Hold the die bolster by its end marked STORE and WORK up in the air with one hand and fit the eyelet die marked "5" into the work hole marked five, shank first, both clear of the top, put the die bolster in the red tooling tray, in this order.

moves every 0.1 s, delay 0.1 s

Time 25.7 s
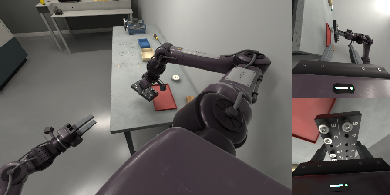C549 R500634383475594524424497435080e581559329 L440620323564502576514401491046e418612197

R538504515499523498500e504507494
R537503514499523498500
R537507513499523498500
R535512512500522498500
R528516507500516498500
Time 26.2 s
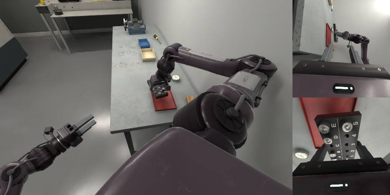C549 R520640392491595530403499475080e584561326 L439620323564502576514401491046e418612197

R517517500500508499500
R507511497
R503503497
hold
R500496497500500500500
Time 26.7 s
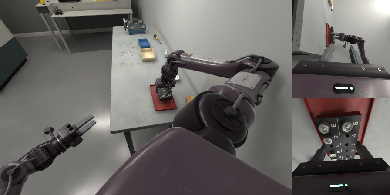C549 R527647393496595530401500486080e584560325 L439620322564502576514401491046e418612197

hold
hold
R499504499501500500500
R498512500
R500513499e494501506
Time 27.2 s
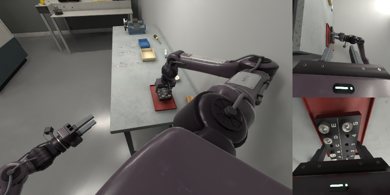C549 R527650393496595531401500486080e583560326 L439620323564502576514401491046e418612197

R500508498
R501504498
R500502497
R500501497e496495505
R500500498e496494505
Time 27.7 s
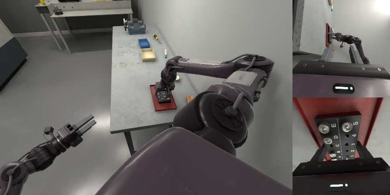C549 R526655393496595531401500486080e582559327 L439620322564502576514401491046e418612197

Re497496504
hold
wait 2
R500499498500500500516
hold
hold
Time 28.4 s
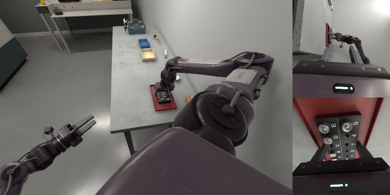C549 R526655394496595531401500486080e582558328 L439620323564502576514401491046e418612197

hold
hold
hold
R501498499
R501492499
R501485498
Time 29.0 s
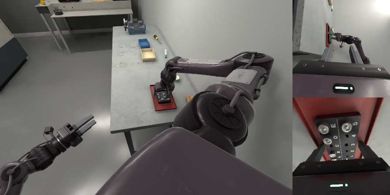C548 R526655394496595531401500486096e582559328 L439620323564502576514401491046e418612197

R500476498
R500468499
R500462499
R500461499
R501475499
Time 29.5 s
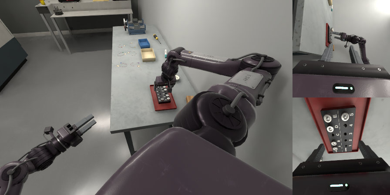C548 R526639394496595531401500486096e585559325 L439620323564502576514401491046e418612197

hold
R500499499
hold
hold
hold
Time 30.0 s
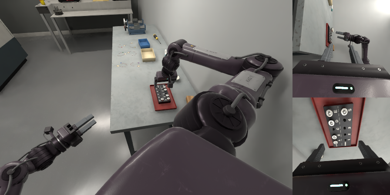C549 R526635394496595531401500486096e585559325 L439620323564502576514401491046e418612197

hold
R500499499
hold
hold
hold
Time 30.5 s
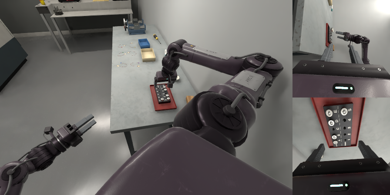C548 R526635394496595531401500486096e585559325 L439620323564502576514401491046e418612197

hold
hold
hold
hold
hold
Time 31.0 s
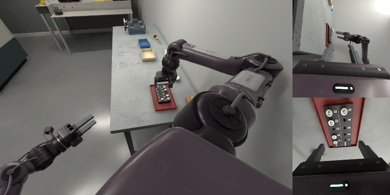C548 R526635394496595531401500486096e585559325 L439620323564502576514401491046e418612197

done
